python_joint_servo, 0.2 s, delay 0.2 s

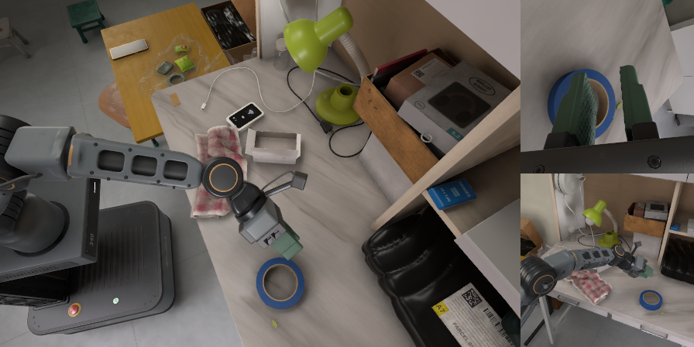R joints 12 37 73 121 -36 17, 695 -235 134, 54 -64 -55, -7 -69 72, 24. Torso joints 274. Camera 625 -356 692, 7 45 -89, 98 -21 -2
arm.servo_j([0.214, 0.645, 1.268, 2.106, -0.631, 0.290])
arm.gripper.move(0.024)
torso.move(0.274)

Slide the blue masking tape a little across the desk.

arm.servo_j([0.232, 0.668, 1.228, 2.196, -0.630, 0.489])
arm.gripper.move(0.044)
